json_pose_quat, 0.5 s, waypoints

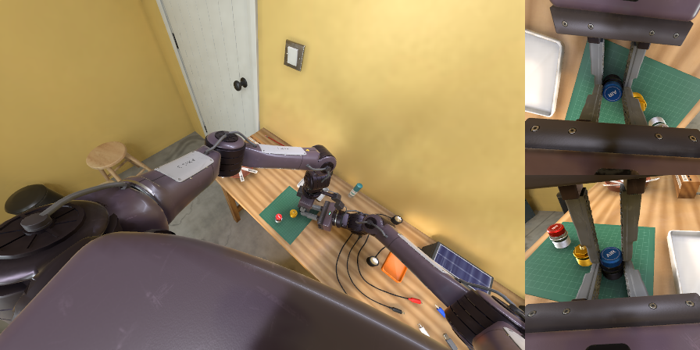R 478 -33 17, 11 92 -38, 99 -12 0, 31. L 480 -22 45, 0 0 -100, -99 11 0, 27. Base. Camera 123 25 735, 52 21 -82, 37 -93 0
{"right": {"position": [0.478, -0.033, 0.017], "rotation": [0.369, -0.622, -0.552, -0.415], "gripper": 0.031}, "left": {"position": [0.480, -0.022, 0.045], "rotation": [0.001, 0.666, -0.746, -0.003], "gripper": 0.027}, "base": [0.000, 0.000, 0.000]}

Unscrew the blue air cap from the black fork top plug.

{"right": {"position": [0.478, -0.032, 0.016], "rotation": [0.369, -0.622, -0.551, -0.416], "gripper": 0.000}, "left": {"position": [0.479, -0.023, 0.044], "rotation": [0.001, 0.958, -0.286, -0.004], "gripper": 0.000}}
